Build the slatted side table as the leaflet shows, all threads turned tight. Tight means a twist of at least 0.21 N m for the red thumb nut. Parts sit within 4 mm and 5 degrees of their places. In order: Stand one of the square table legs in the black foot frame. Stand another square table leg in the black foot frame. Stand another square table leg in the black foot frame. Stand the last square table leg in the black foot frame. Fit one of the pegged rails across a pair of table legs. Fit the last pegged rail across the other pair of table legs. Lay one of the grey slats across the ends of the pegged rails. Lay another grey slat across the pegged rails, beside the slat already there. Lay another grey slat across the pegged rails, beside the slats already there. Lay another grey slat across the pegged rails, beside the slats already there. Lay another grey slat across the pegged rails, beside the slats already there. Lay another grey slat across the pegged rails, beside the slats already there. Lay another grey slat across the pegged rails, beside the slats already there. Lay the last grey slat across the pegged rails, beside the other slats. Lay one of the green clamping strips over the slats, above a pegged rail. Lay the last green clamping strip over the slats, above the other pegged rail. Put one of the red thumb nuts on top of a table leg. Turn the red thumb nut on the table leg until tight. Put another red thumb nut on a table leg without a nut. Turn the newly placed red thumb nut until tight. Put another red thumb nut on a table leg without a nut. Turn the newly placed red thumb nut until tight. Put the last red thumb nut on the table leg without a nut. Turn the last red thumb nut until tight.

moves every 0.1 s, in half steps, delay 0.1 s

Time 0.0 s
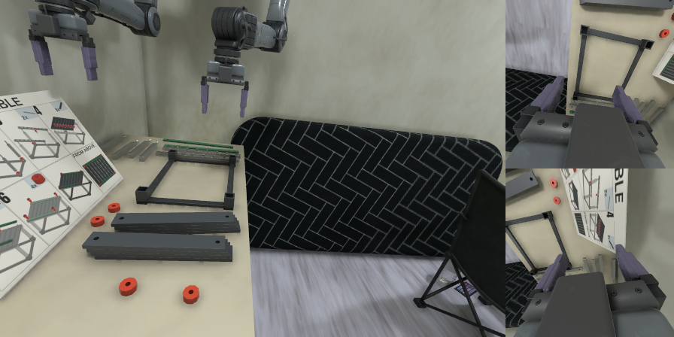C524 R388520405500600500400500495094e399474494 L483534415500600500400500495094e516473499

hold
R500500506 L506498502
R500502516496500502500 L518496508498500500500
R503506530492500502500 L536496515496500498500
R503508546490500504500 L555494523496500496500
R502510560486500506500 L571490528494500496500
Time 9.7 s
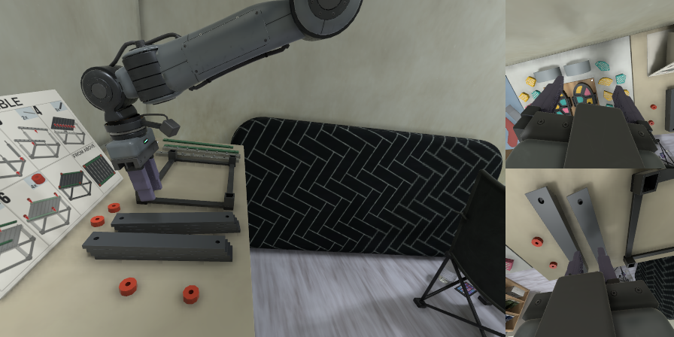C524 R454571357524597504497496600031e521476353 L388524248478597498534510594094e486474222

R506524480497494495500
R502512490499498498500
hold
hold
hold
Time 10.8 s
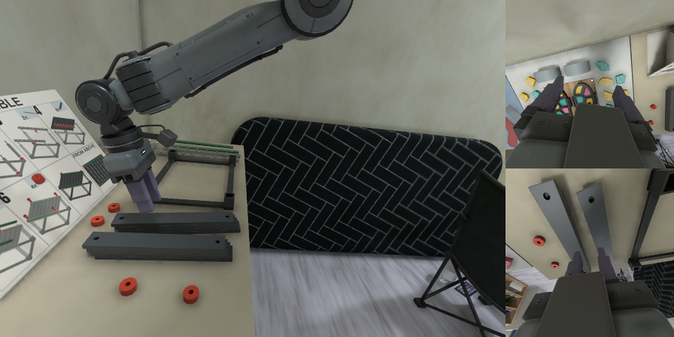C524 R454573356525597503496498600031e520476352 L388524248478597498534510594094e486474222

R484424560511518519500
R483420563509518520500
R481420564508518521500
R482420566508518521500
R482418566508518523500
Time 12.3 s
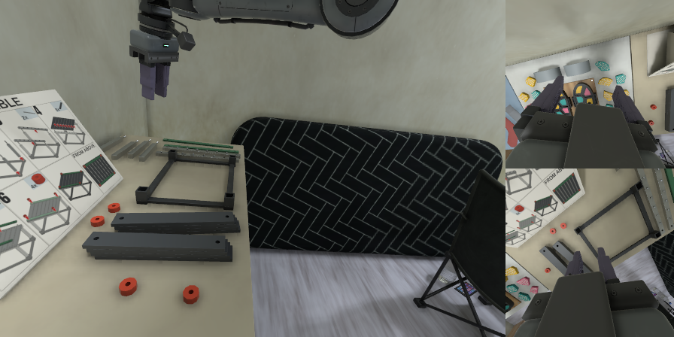C524 R443523394485598516536490593031e534474349 L388524248478597498534510594094e486474222

hold
R500500500
hold
B499498503
B496494508
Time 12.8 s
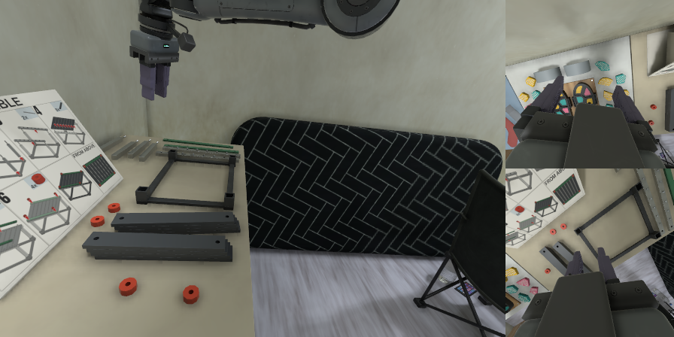C524 R443524394485597516536490593031e535474349 L388524248478597498534510594094e486474222

B493490513
B491486518
B489482523
R501500502 B486478529
B484475534
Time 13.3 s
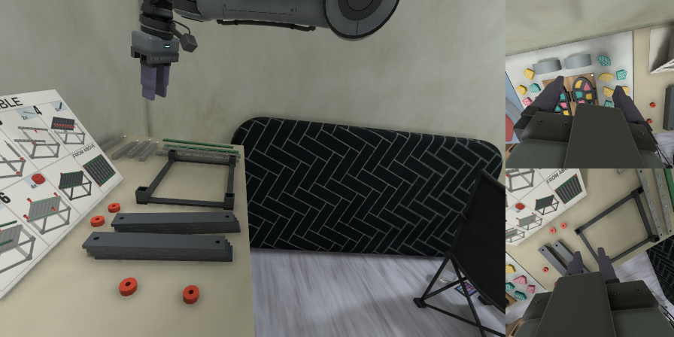C524 R443524395484597515531490595031e537474355 L396523246478597496529510595094e496474225

B482471539
B480467543
B478463548
B476460552
B474457556
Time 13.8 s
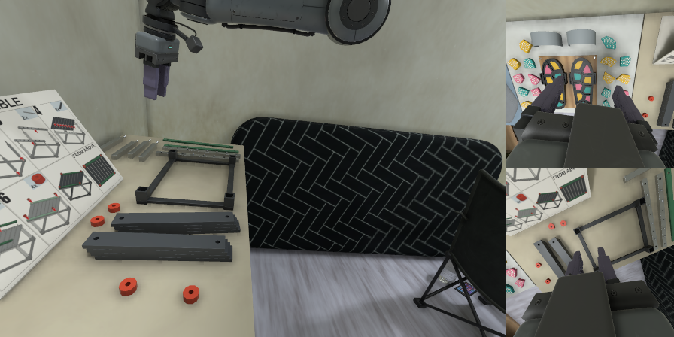C524 R443524397482597513516490598031e541474372 L419524242479597493514510599094e521474238

B473454560
B471452563
B470449567
B469446570
B468444572
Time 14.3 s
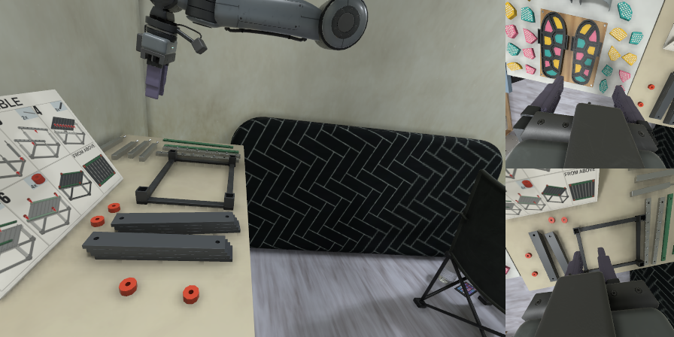C524 R441524400479597508493490599031e543474399 L455524244481597488490510599094e555474263

B467442574
B466441577
B465439579
B465438580
B464437582
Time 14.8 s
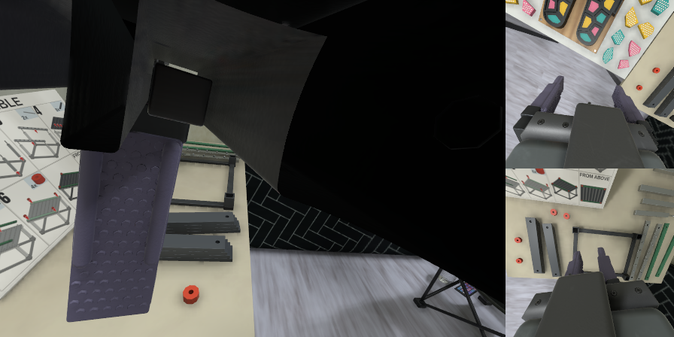C524 R438524403478597502464490593031e536474431 L497524258485597483462510592094e586474305

B464436582
B464436582
B464436582
R498498499500500500500 B464436582
B464437582
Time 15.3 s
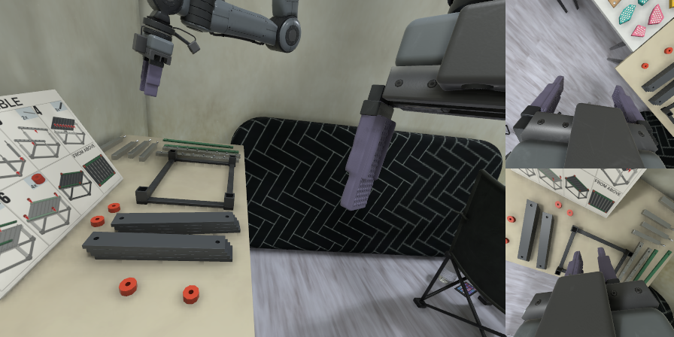C524 R434524405478597495437490577031e518474463 L535524285491597480435510575094e606474359

B465438581
R500500500 B466439579
B466440578
B466441576
B467443573
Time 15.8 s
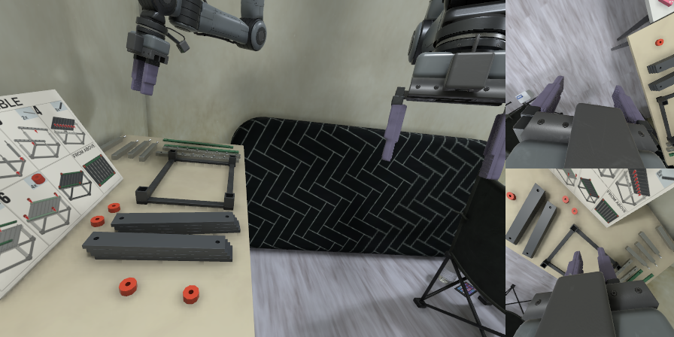C524 R430524406481597489416490554031e492474486 L563524323498597478415510552094e607474414

B469446570
B470448567
B471451565
B472454561
B474456557
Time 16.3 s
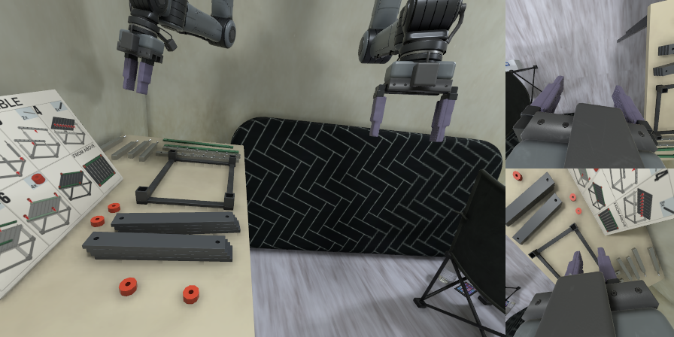C524 R426524406485597484405490530031e465474500 L576524361504597478404510527094e595474461

B476459553
B478463549
B479467544
B481470539
B484474535
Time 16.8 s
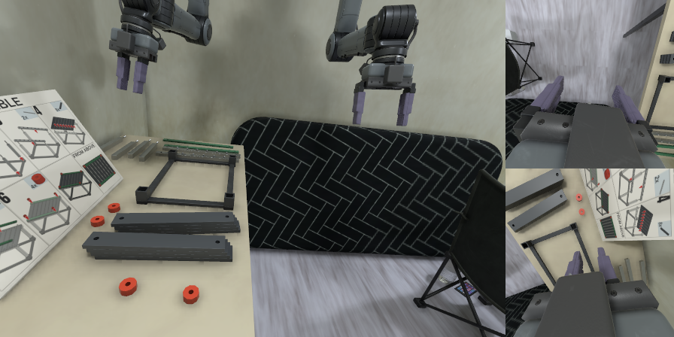C524 R424524405488597481401490510031e443474505 L580524390508597479401510508094e578474492

B486478530
B488481525
B490485519
B493489514
B496494509
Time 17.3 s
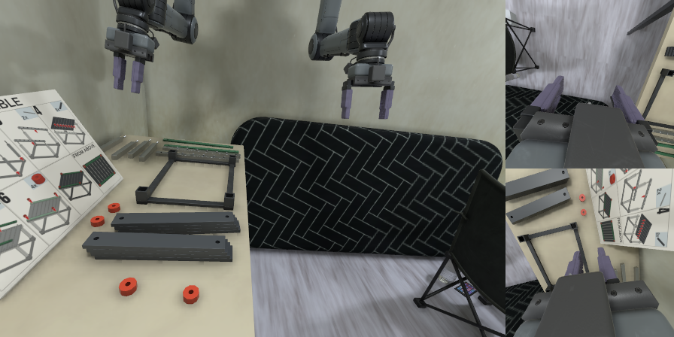C524 R422524404490597480401490499031e430474505 L578524407510597480401510497094e566474508

B498497504
hold
hold
hold
hold
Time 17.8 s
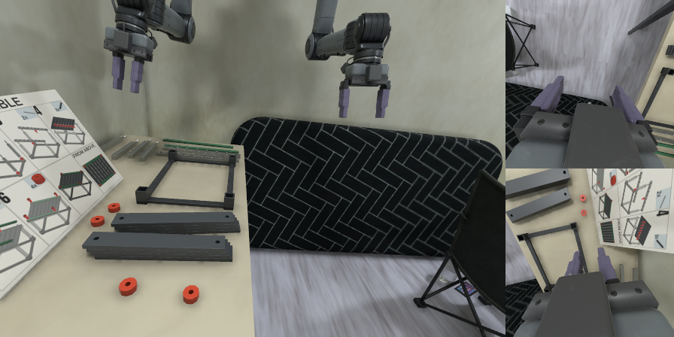C524 R422524404491597480401490498031e429474506 L578524409511597480401510495094e565474510

hold
R500504500 L500504500
R500516500e500516500 L500516500e500516500
R500532500e500534500 L500532500e500534500
R500544500e500542500 L500544500e500542500
R500548500e500540500 L500550500e502540502
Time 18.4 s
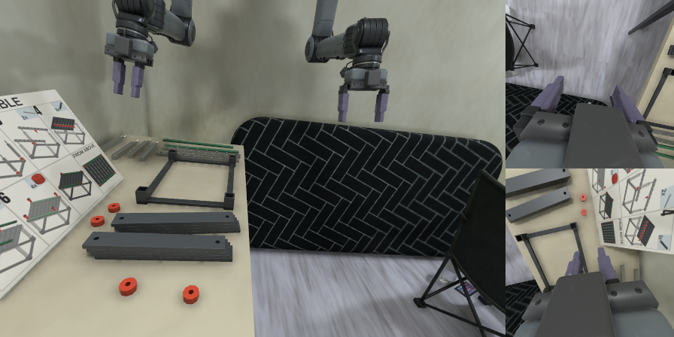C524 R422528404491597480401490498031e429478506 L578528409511597480401510495094e565478510

R500546500e500540500 L500546500e502540502
R500540500e500540500 L500540500e502540500
R500532500e500540500 L500530500e498540498
R500516500e500530500 L500516500e496530498
hold
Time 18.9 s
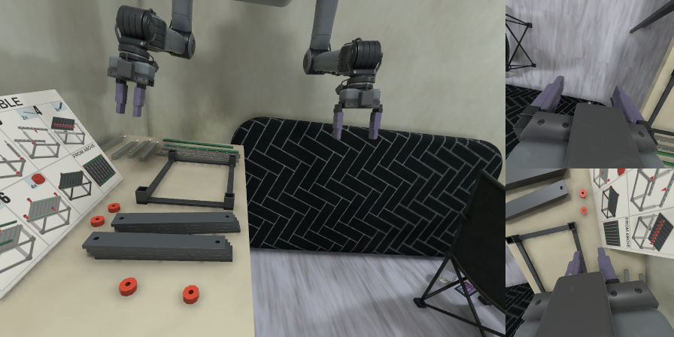C524 R422539404491597480401490498031e429489506 L578539409511597480401510495094e565489510

hold
hold
hold
R498504508500490502500
R495510518502478504500
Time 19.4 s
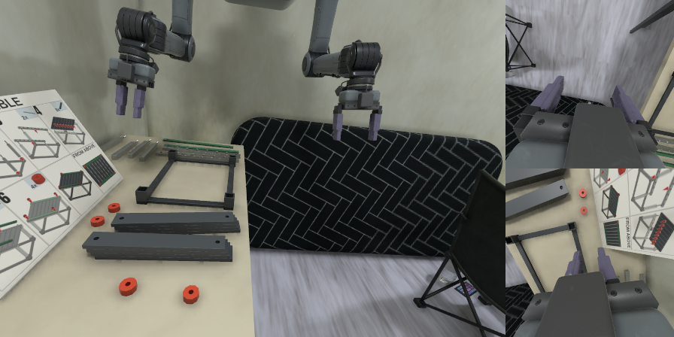C524 R422540404491597480401490498031e429491506 L578540409511597480401510495094e565491510

R491518532502462506500
R490522544502446510500
R485528559503434512500
R481532565505424514500
R483536569505420516500
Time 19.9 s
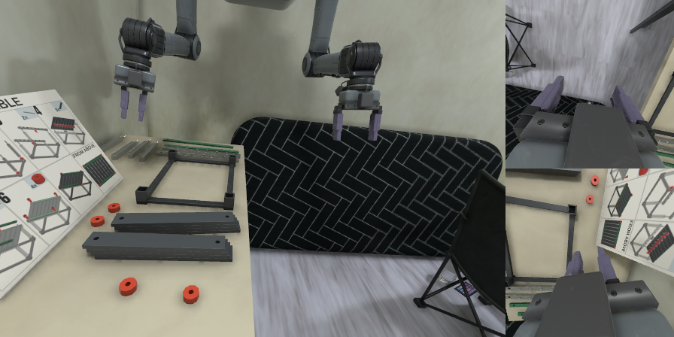C524 R419545414492597478411483457031e433488516 L578540409511597480401510495094e565491510

R481534567503418516500
R479534569503418516500e435466559
R481534569501420516500e402454558
R481534567501420516500e392444551
R483534567501420516500e392436539
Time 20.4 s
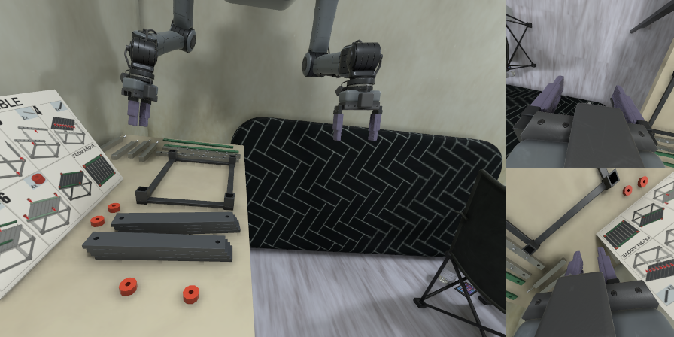C524 R414554433495597476470475408031e420479532 L578540409511597480401510495094e564491510

R483534569501420518500e395432531
R481534569501420518500e407432520
R481534569501420518500e418434510
R481534567499420518500e428440501
R483534567497420518500e436446497
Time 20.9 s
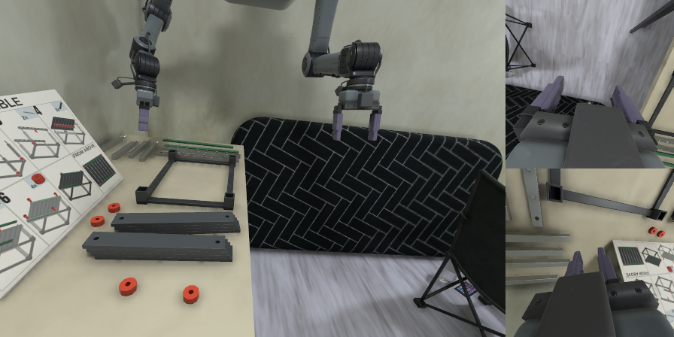C524 R409564452498597474547478415031e393461539 L578540409511597480401510495094e565490510

R481534569497420520500e446452490
R481532567497420520500e453460486
R483532565497422520500e461468484
R485530561497428518500e469478483
R486524551499440516500e479486487
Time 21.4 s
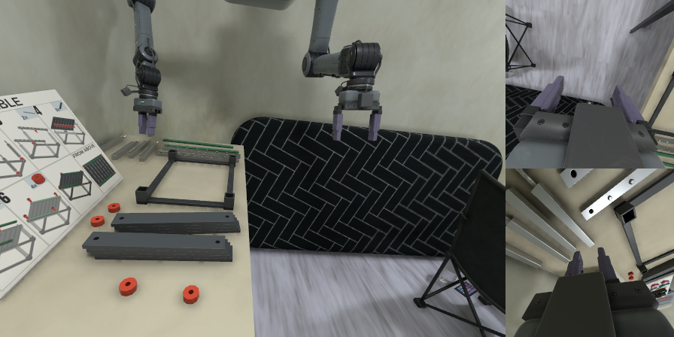C524 R404573470501596471596491473031e379449536 L578540409511597480401510495094e565491510

R490518536499458512500
R495512522498472508500
R498506510
R498502502500496500500
R500500500
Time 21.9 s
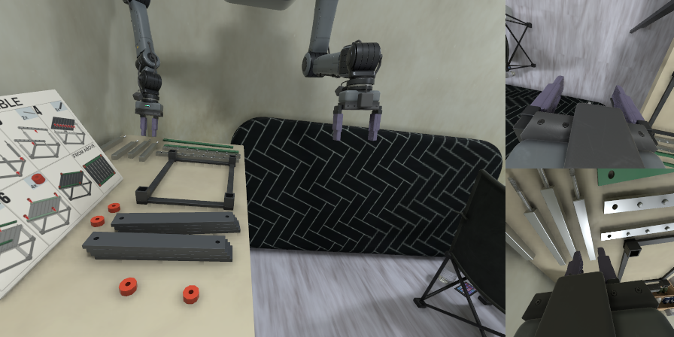C524 R402577479502595470600500509031e375447534 L578540409511597480401510495094e565491510

hold
hold
hold
hold
R500512502
R500528502
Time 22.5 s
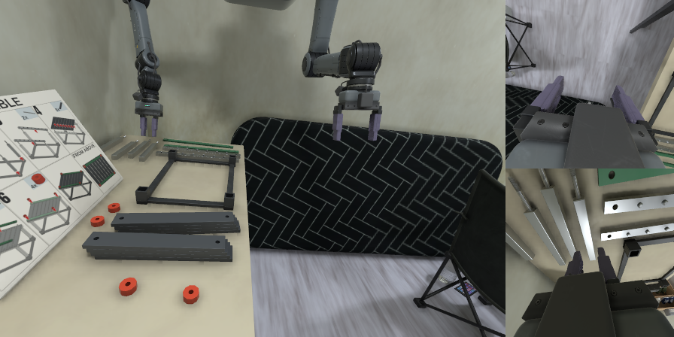C524 R402578479503595470600500509031e375446533 L578540409511597480401510495094e565491510

R500542502
R500550502
R498548502
R500538502
R500530502 L500500500
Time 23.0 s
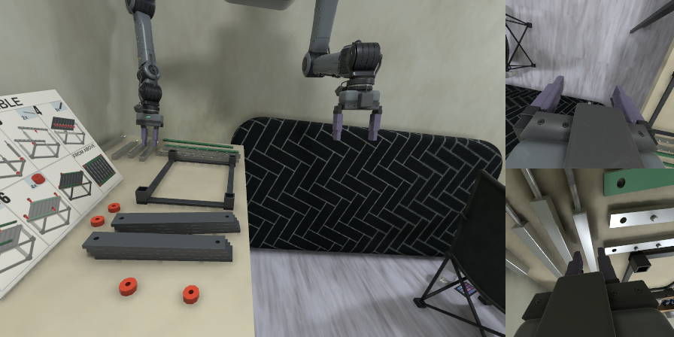C524 R401590480503595470600500509031e380455532 L578540409511597480401510495094e565491510

R500524500
R500518500
R500512500
hold
hold
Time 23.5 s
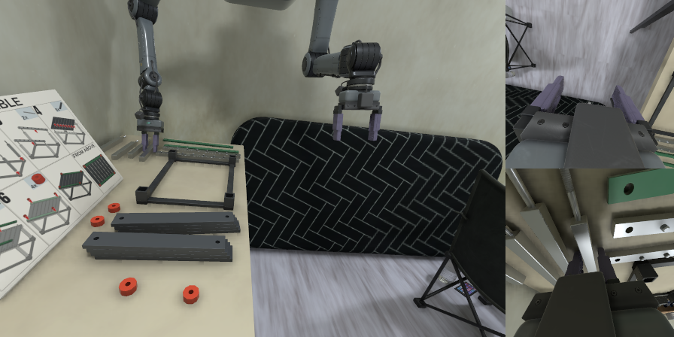C524 R401595480503595470600500509031e383460530 L578540409511597480401510495094e565491510

R500500498500500500469
hold
hold
hold
hold
hold
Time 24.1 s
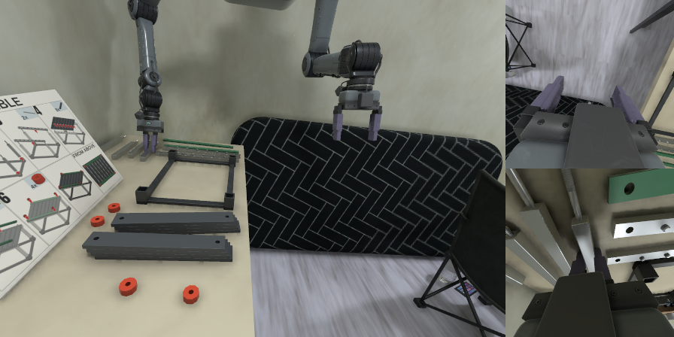C524 R401595480503595470600500509020e383460530 L578540409511597480401510495094e565491510

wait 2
R500494500
R500486500
R500476498500502500500
R502468494498508498500
R505464480494518494500e499480520
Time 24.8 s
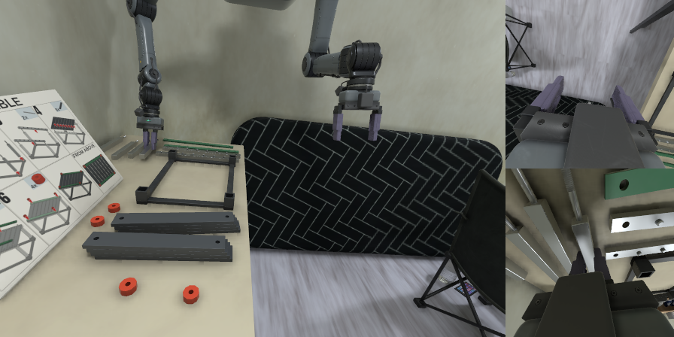C524 R402591480503595470600500508019e382458531 L578540409511597480401510495094e565491510

R511462468491530488500e507486524
R518464451487546481500e519498525
R521468435483558475500e533510527
R525470427481564471500
R529470423481566467500
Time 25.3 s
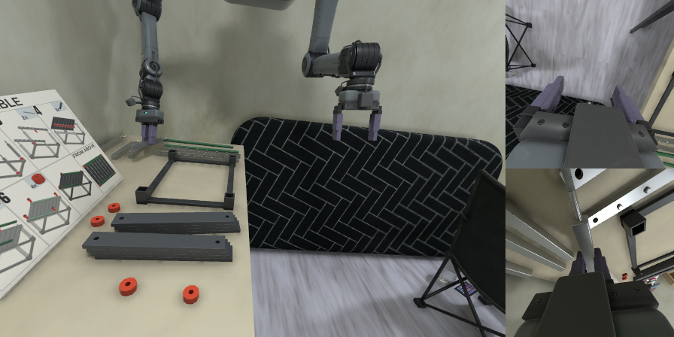C524 R406581467504591458593482469019e385456537 L578540409511597480401510495094e564491510

R529470423480566463500
R527470423478564459500
R527470425480562457500
R527470423480562455500
R527470423480558451500e568536501
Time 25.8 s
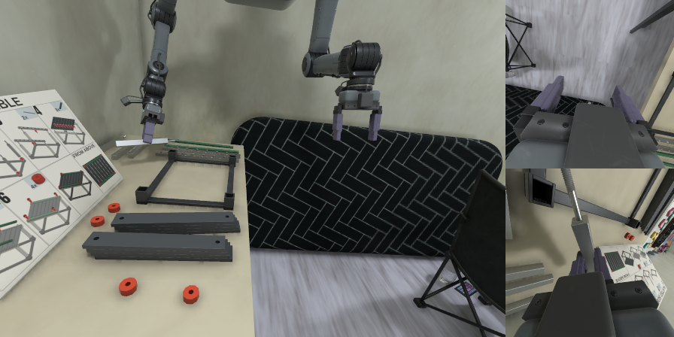C524 R413573446505579439546444431019e400464541 L578540409511597480401510495094e565491510

R527470425480556449500
R527470425482554447500
R527470425482552445500
R525474425479550443500
R527476425479546439500
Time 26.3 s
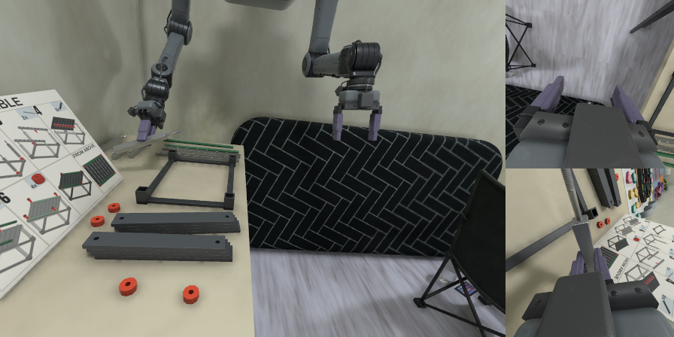C524 R421565424505564423474426437019e418474539 L578540409511597480401510495094e565491510

R527478425481544437500
R527480425481542437500
R529484427481538435500
R527486427481534433500
R523488429481530435500
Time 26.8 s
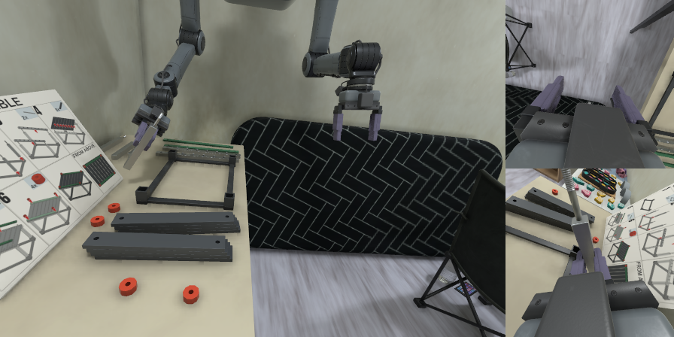C524 R428560404505545411416454472019e434483528 L578540409511597480401510495094e565491510

R523492435483526439500
R520500449488522448500
R512504461490516462500
R507506478493508478500
R502506490498502490500
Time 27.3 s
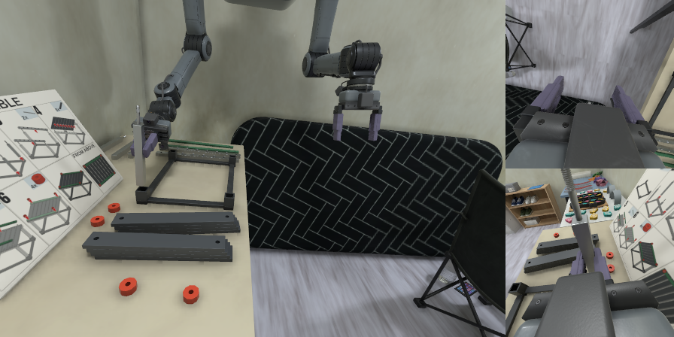C524 R433559389504530405400497495019e443489513 L578540409511597480401510495094e565491510

R502504498500500496500
hold
hold
hold
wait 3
R498502500
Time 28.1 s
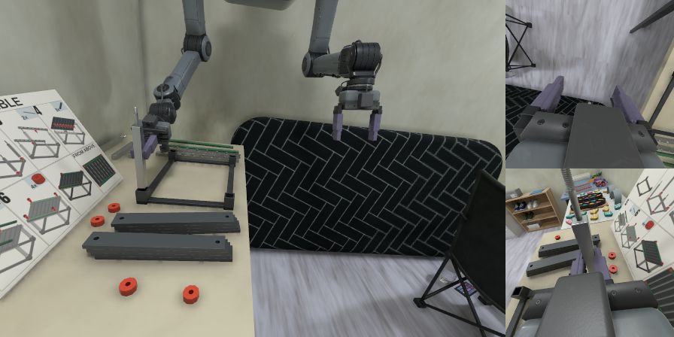C524 R434560388505530405400500495019e443489511 L578540409511597480401510495094e565491510

R498506500
R498508500
R498510500
R498512500
R500510500
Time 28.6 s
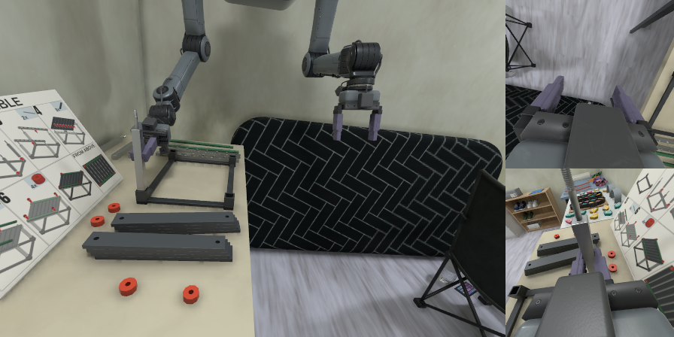C524 R433562388505530405400500495019e443490510 L578540409511597480401510495094e565491510

R500512502
R500514500
R500510498
R500512500
R500510500
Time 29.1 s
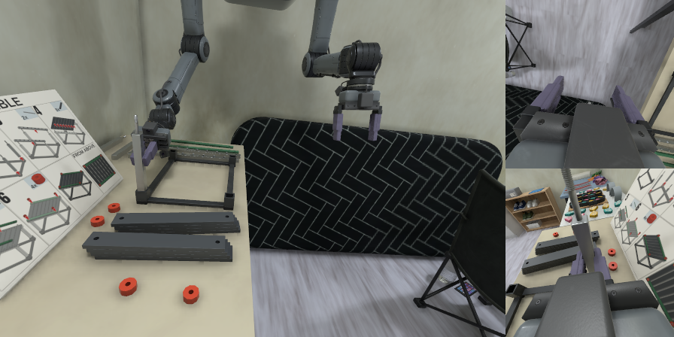C524 R433565388505530405400500495019e442490508 L578540409511597480401510495094e565491510

R500510500
R500510500
R500512500
R500512500
R500510500
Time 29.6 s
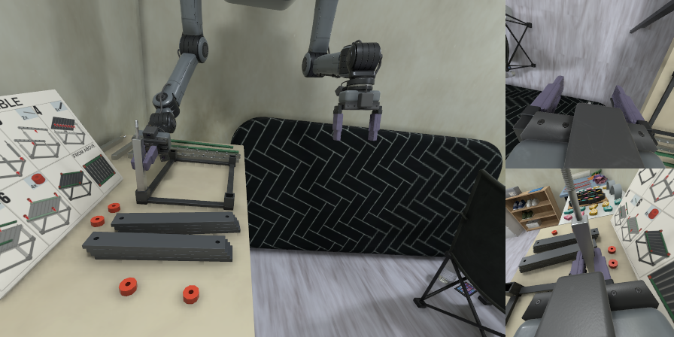C524 R433568388505530405400500495019e441491506 L578540409511597480401510495094e565491510

R500506500
R498502500
hold
hold
R500502500500502500515
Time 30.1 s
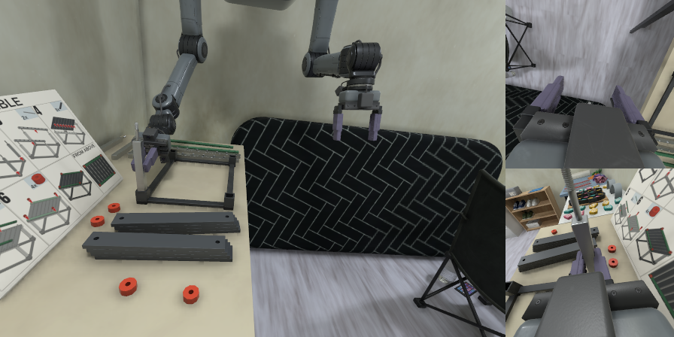C524 R433569388505530405400500495019e440491505 L578540409511597480401510495094e565491510

hold
hold
hold
hold
hold
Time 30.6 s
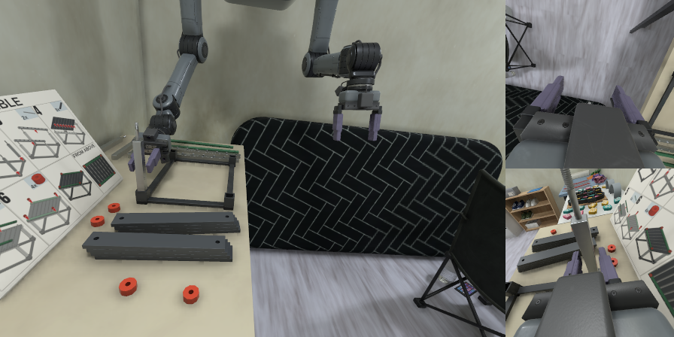C524 R433570388504530405400500496034e441491505 L578540409511597480401510495094e565491510

hold
hold
R500496506
R499492514
R499486526
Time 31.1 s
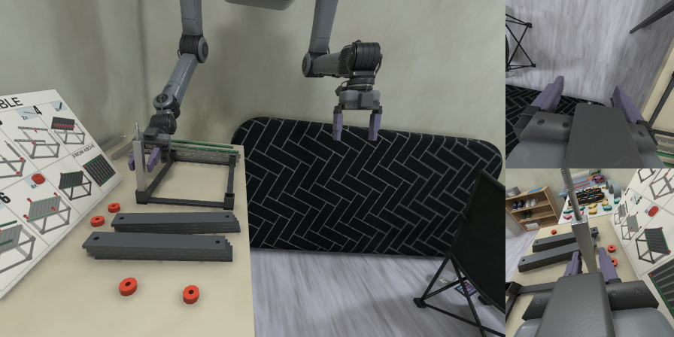C524 R433569389504530405400500496034e441491506 L578540409511597480401510495094e565491510

R498482536500498504497e512488540
R492482546501496512500
R486484557503492524500
R479492563504486542500
R471500567502480556500
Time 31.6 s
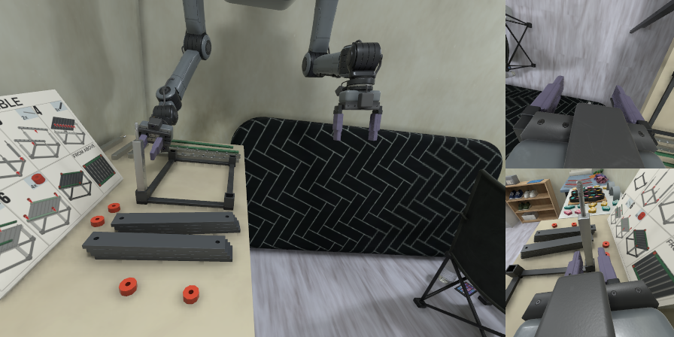C524 R431565402504532405401486491031e442487518 L578540409511597480401510495094e564491510

R465506570505476566500
R463508570505474572500
R463510572505470574500
R461512572505468574500
R461512572505468574500
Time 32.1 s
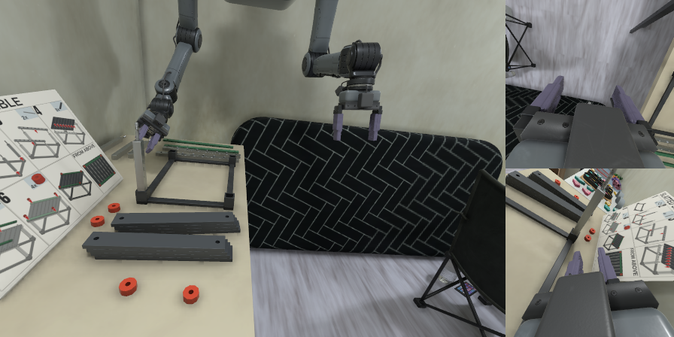C524 R421567421504539408435431467031e429480532 L578540409511597480401510495094e564491510

R463512572505468574500
R463512572505466572500
R461512572507464572500
R459512572507462572500e455466522
R461512572505462570500
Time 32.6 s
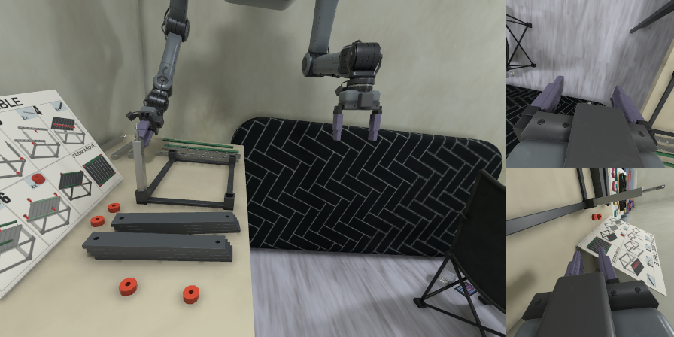C524 R410570441504548412508412453031e415471541 L578540409511597480401510495094e564491510

R463512572505460570500
R461512572507458570500
R461512572507458568500
R463512574505458568500
R463510572505456566500
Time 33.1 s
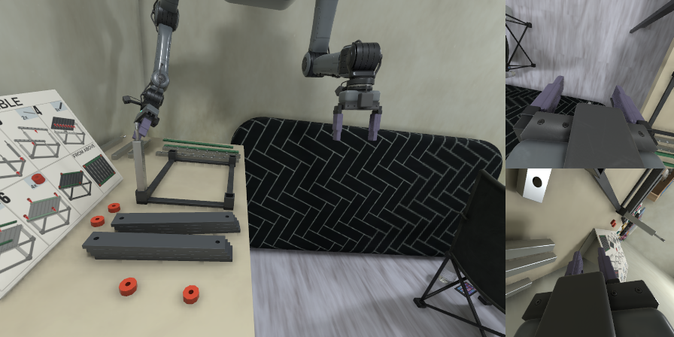C524 R400573461504555417575444466031e402462545 L578540409511597480401510495094e564491510

R463512570507456564500
R467510562507458558500
R472508553506464548500
R480506537503476534500
R487504523501486522500
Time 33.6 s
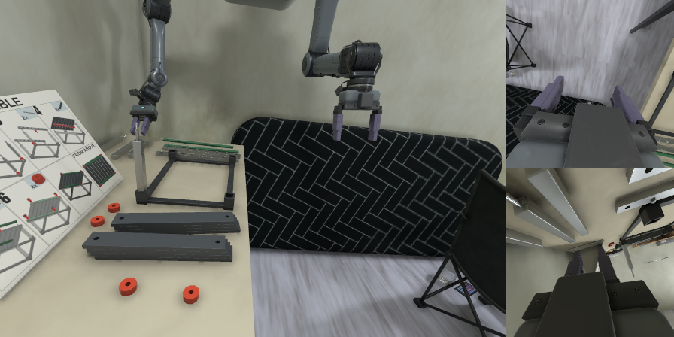C524 R391576478503561421600493499031e393456544 L578540409511597480401510495094e565491510

R496502510500492510500
hold
hold
hold
hold
R498514502
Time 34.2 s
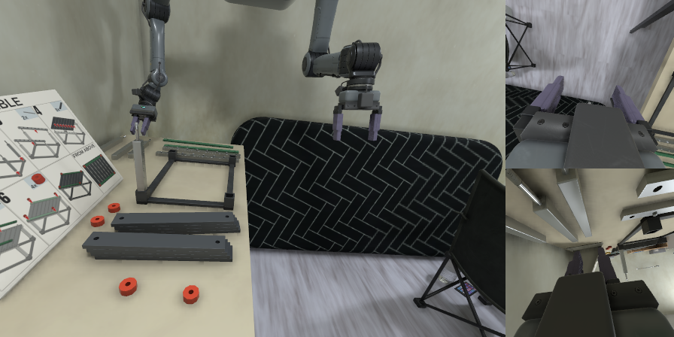C524 R390576481503562421600500504031e392455544 L578540409511597480401510495094e565491510

R498528502
R498542502
R498552502500498500500
R498548502
R498538500
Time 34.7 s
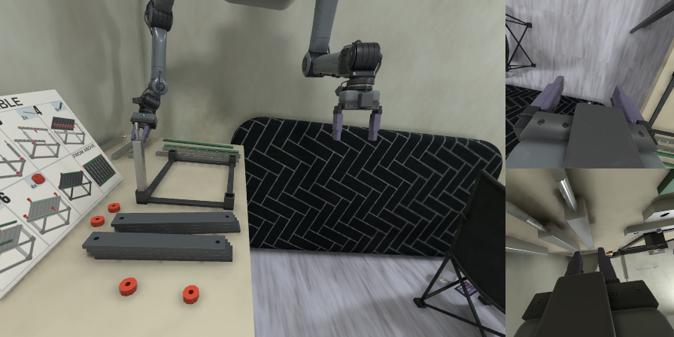C524 R389586481504562421600500505031e397463539 L578540409511597480401510495094e565491510

R498530502
R500526500
R500518500
R500512500
R500506500
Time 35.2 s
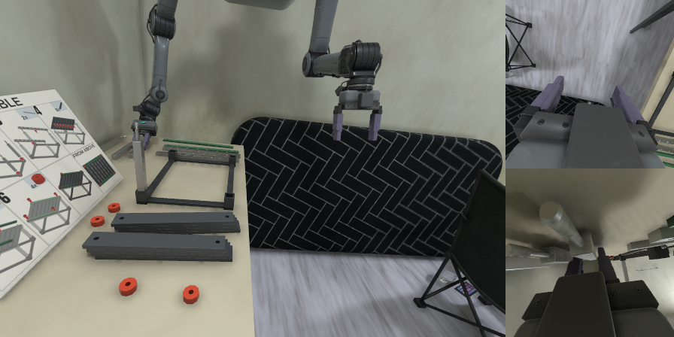C524 R389593481504562421600500505031e401471533 L578540409511597480401510495094e565491510

hold
R500502500502500500469
hold
R500502500500500500500
hold
hold
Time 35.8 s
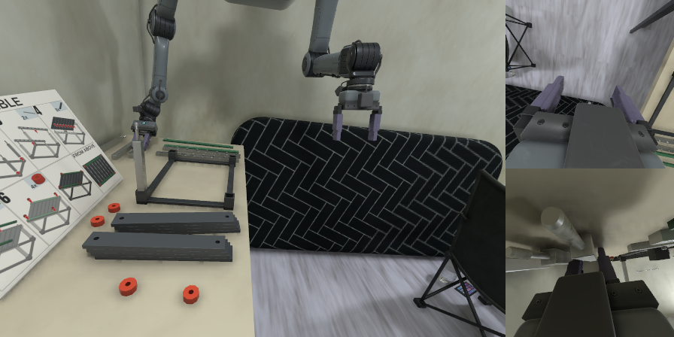C524 R389593481504562421600500505028e402472533 L578540409511597480401510495094e565491510

hold
hold
hold
R500500500
hold
hold
hold
R500500500500500500510
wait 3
